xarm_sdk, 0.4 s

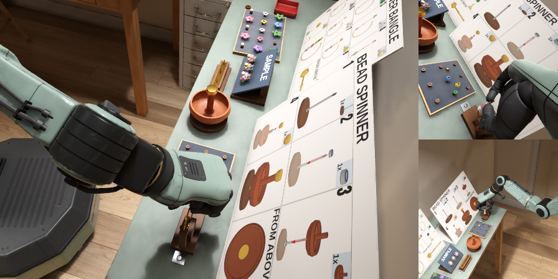R 666 -349 83, 0 0 -100, 98 21 0, 0, tips 22 43 129, 24 69 131, 8 54 76, -14 51 68. Camera 641 -599 598, 9 60 -80, 100 -4 8
arm.set_servo_cartesian([665.6, -349.4, 83.3, -179.8, -0.3, 102.2])
arm.set_gripper_position(0)
arm.move_thumb(21.7, 42.5, 128.6)
arm.move_index(24.4, 68.6, 130.9)
arm.move_middle(8.1, 53.6, 76.1)
arm.move_ring(-13.6, 51.3, 67.6)

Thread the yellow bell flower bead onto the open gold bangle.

arm.set_servo_cartesian([665.6, -349.5, 83.3, -179.8, -0.3, 102.2])
arm.set_gripper_position(32)
arm.move_thumb(21.8, 39.2, 128.6)
arm.move_index(23.6, 72.9, 130.9)
arm.move_middle(8.1, 52.6, 88.4)
arm.move_ring(-13.5, 49.2, 78.4)
